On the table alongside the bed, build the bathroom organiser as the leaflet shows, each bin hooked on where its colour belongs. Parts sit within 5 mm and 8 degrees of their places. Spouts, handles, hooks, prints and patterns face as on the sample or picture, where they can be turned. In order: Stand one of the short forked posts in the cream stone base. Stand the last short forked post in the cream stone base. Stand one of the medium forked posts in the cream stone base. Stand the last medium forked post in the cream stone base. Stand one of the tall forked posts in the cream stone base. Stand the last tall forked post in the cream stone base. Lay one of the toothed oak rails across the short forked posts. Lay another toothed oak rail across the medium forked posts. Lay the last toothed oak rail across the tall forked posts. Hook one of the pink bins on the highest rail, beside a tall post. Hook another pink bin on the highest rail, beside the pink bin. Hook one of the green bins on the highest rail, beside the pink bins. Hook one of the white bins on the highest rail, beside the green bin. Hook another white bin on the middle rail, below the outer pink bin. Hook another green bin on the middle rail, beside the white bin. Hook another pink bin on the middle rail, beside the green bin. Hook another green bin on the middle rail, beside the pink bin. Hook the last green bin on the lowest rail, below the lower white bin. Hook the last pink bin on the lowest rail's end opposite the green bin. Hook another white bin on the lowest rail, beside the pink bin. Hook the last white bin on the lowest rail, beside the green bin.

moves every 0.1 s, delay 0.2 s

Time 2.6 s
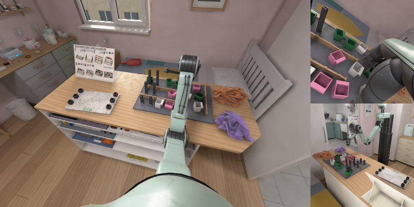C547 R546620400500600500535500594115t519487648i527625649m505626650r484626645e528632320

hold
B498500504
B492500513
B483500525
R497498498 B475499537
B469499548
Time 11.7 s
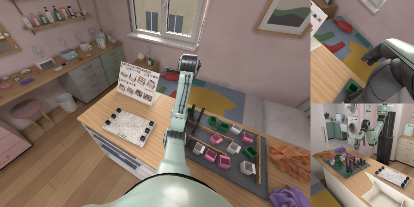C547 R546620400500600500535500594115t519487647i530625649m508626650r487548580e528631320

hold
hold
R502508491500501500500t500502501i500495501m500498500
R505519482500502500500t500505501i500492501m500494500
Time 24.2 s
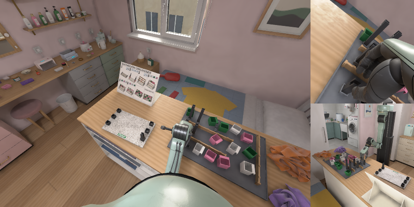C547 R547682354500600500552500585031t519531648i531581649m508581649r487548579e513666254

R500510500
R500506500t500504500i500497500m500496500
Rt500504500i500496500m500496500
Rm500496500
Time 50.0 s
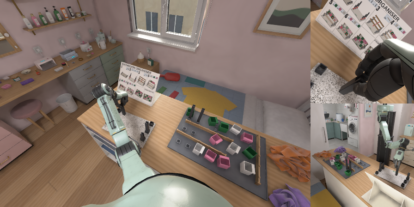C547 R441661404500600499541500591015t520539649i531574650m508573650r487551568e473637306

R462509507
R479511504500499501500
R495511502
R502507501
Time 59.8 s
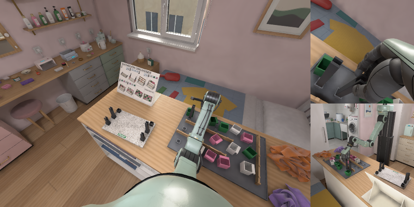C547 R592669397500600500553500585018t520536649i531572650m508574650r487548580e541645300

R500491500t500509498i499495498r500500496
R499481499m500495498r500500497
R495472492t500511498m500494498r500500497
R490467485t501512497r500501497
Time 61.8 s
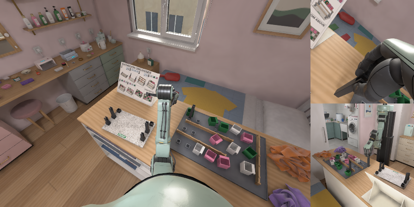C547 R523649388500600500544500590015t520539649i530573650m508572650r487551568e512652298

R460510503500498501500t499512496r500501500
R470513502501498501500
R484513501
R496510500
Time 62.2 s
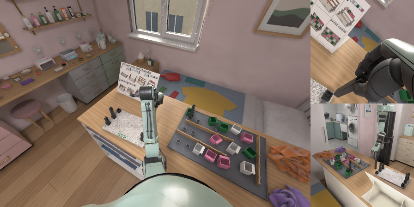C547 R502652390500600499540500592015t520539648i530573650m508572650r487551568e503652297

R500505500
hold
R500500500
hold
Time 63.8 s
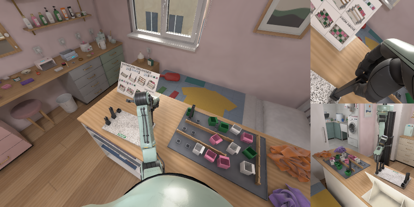C547 R498661390502600500537500593015t519539648i530573650m508572650r487552568e501655292

hold
R500502500
hold
R500503500t500515496m499492496
R500507500t501519495i499492498m499490496
R500512500t501519494m499489495
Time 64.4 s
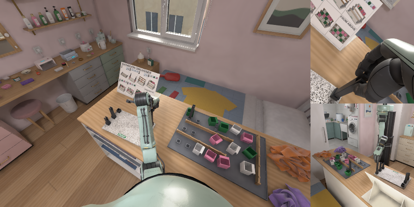C547 R498662390502600500537499593015t519539648i530573649m508572650r487552568e502655292

R500515500i499491497
R500517499499500499500t500519494
R500517500
R499515500
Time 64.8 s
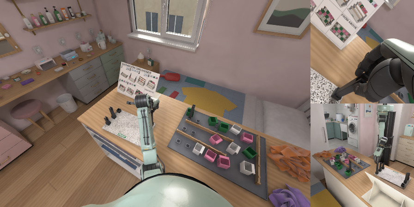C547 R498666391502600500537499593014t520539648i531572650m508572649r487552568e502656291

R500511500
hold
Rt503520494m500490497
hold
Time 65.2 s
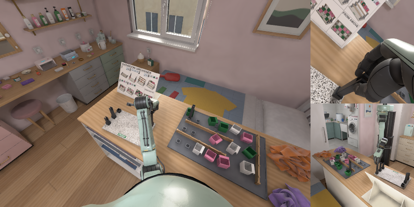C547 R498668391503600500537499593013t519539648i531572649m508572649r487552568e502657290

R500509500
R500505500
R500501500t502515495i499494498m500493497
Rt500505499i500498500m500497499
R500501500t499500500i500501500m500500499
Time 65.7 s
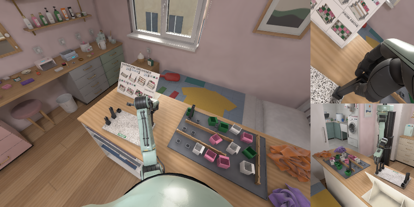C547 R498668391503600500537499593014t520539648i531572649m508572650r487552568e502656290

Rt500499500m500501500
Rm500501500
Rt500499500i500501500m500501500
Rt500498500i500503500m500503500
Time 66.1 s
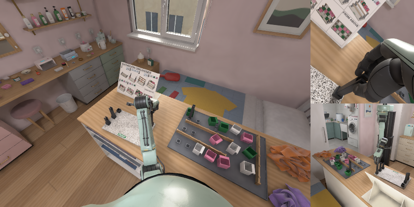C547 R498668390503600499537500593017t519538649i531574650m508573650r487552568e502656289

Rt500494500i500507500m500507500r500499503
Rr500499506
Rt500497500r500499506
R500498500r500499506
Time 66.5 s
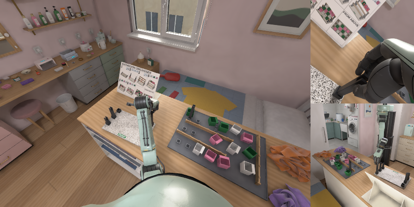C547 R498668390503600499537500593023t519535649i531577649m508577650r487552568e502656289

R500490500r500498505
R502480501r500498505
R510474502500501500500
R520475504
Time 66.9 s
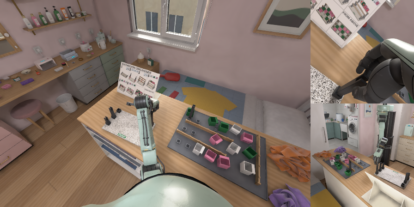C547 R498666390503600499537500593030t519532649i531581649m508581650r487550576e502656290

R535481507500502500500
R549489510500503501500
R555494511500504501500
R555496510500504500500
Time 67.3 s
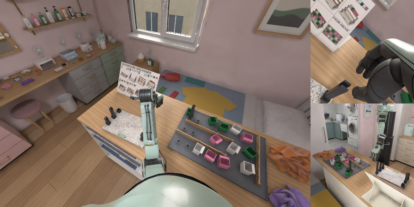C547 R507656392503600499539499592030t519532649i531581649m508581650r487548579e505653296

R554496510500503500500
R553497511501503500500
R554498511501503500500
R554499510500503500500
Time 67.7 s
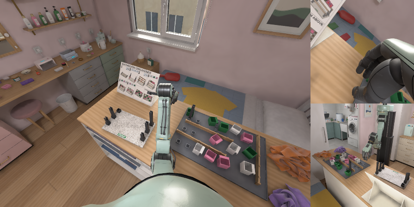C547 R531654397502600499543501590030t519532649i531581649m508581650r487548579e515650301

R554499510501504500500
R554500511501504500500
R552501510501503500500
R549504510501503500500
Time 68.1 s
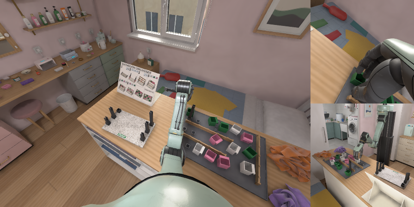C547 R555653401501600499548501588030t519532649i531581649m508581650r487548579e526645305

R536510507
R521513504501502500500
R508509502
hold
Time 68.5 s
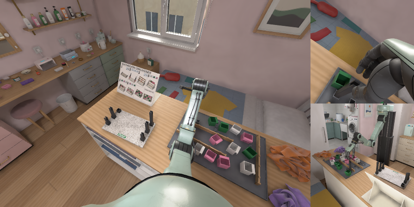C547 R575655405499600499551501586030t519532649i531581649m508581650r487548579e535640308

R499500500500500499500
hold
R500502500
R499510500
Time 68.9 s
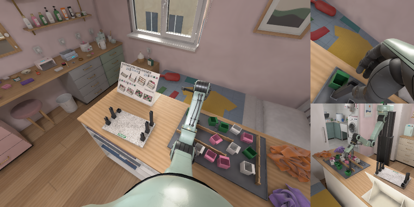C547 R578658406500600500552501585030t519532649i531581649m508581650r487548579e536641308

R498518500
R499521500
R500519500t500502500m500498500
R500514500t500505500i500497500m500495500
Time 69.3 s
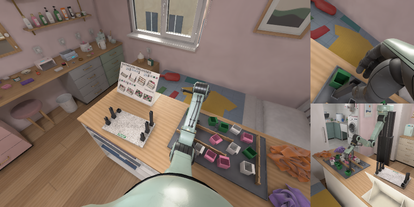C547 R577662406500600499552501585030t519532649i531581649m508581650r487548579e535642307

R500511500
R500506500t500504500i500496500m500495500
Rt500504500i500496500m500495500
Rt500504500m500495500
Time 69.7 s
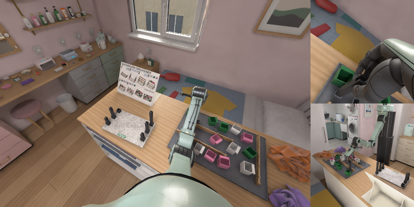C547 R577669406500600499552501585023t519536649i531579649m508577650r487548579e535644305

Rt500499500i500496501m499500500
Ri500496501m500501500
Ri499495500
Rt500504499i499498499m500498499
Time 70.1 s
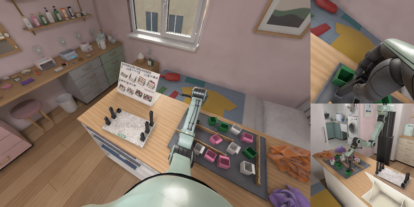C547 R577669406500600500552500585018t520537649i531575650m508574650r487548579e535644304

Rt501509498i499498499m500496499r500500499
R500498500t501511498i500498499r500500496
R500490500i500496499m500496499
R499479498t501509498i499495498m500496498r500500496
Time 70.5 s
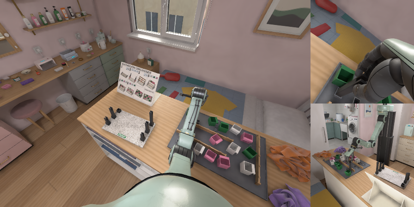C547 R577669406500600499552500585017t519537649i531573650m508573650r487548579e535644304

R494470491r500500497
R487465483t501509497m499495498r500500497
R474466482500499500500t501511497i499494498r500501497
R461471486t501512497m500494498r500501497
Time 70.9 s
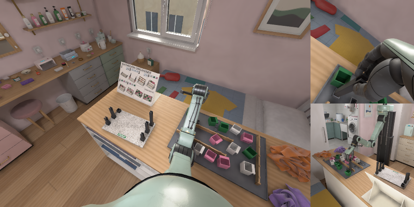C547 R576661404500600500552500585016t519538649i531573650m508573650r487548574e535643305

R452481493499498500500i499493498r500501497
R447488500r500501497
R446494505499498501500t501512496
R446497507
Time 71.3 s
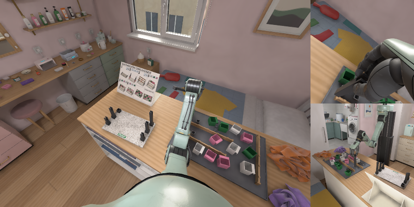C547 R561649399500600501551499586015t519539649i531573650m508573650r487549570e529645306

R446498508499499500500r500502499
R446499509500498500500
R446500509
R446501510499498501500
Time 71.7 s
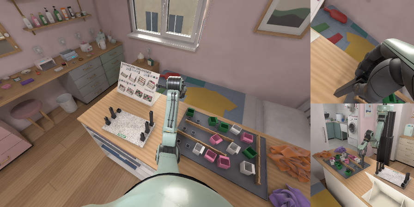C547 R537647401500600500549500587015t519539648i531573650m509573650r487551568e517645308

R447501510
R448501511500498500500
R447502511
R447501511501498501500
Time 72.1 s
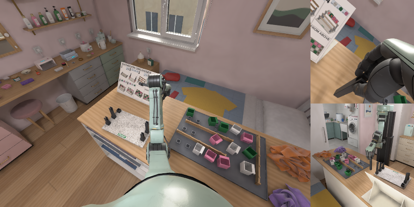C547 R513647406500600499547501588015t519539648i531573650m509573650r487552568e506643310

R447501511501498501500
R447502511500498500500
R447503511
R447503511500498501500
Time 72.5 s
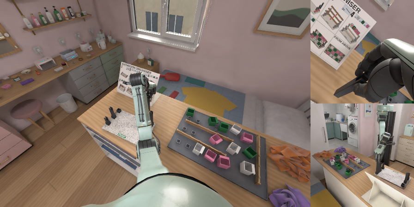C547 R490648411500600500544500590015t519539648i531573650m509573650r487552568e495640313

R447502511
R448502511501499500500
R448503511501498500500
R448504510t501512497i499494498m499494497
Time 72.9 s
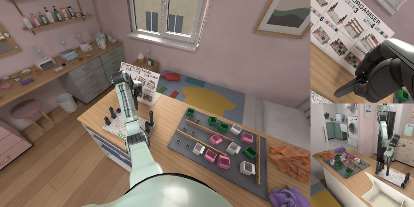C547 R466649416500600499542501591015t519539648i531573650m509573650r487552568e483633316

R447504510501499501500
R448505511501498501500
R455507509
R464510507
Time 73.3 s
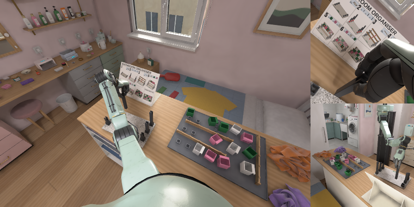C547 R442651420500600499541501591015t519538648i531573650m508572649r487552568e471623319

R480511504
R494510502
R501507501
hold
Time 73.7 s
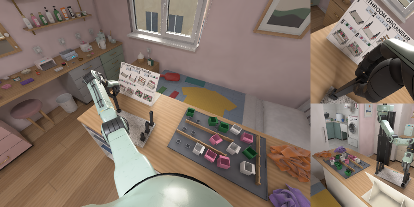C547 R427656423500600499539500592015t519538648i531573650m508572649r487552568e463613322

hold
R500500500500499500500
hold
hold
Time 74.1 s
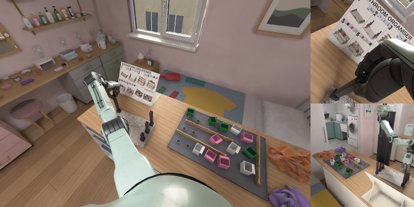C547 R426657424500600500539500592015t519538648i531573650m508572649r487552568e463614321

R501500500499499500500
R502501501499498500500
R501503502
R501504501
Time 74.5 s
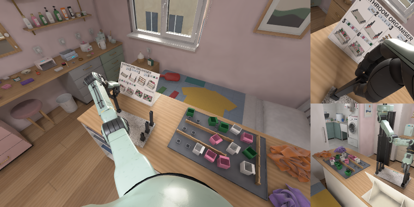C547 R427658424500600499538501593015t519538648i531573650m508572649r487552568e463614322

R500504500
R500504500
R500504499
R501504499
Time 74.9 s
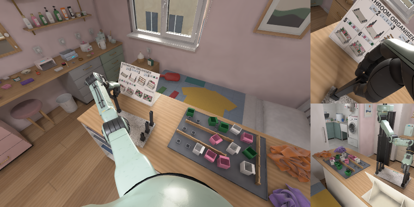C547 R427659424500600499537501593015t519538648i531573650m508572649r487552568e464614322

R500505500
R500505500
R500504500
hold
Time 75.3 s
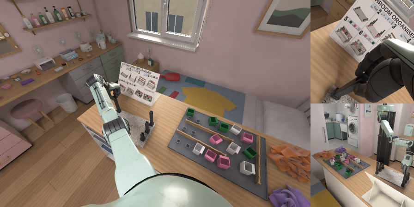C547 R427661424500600499537501593015t519538648i531572650m508572649r487552568e464614322

hold
R501507499t501515496i499493498m500493497
R501512499t501519494i499491497m499491496
R501516499
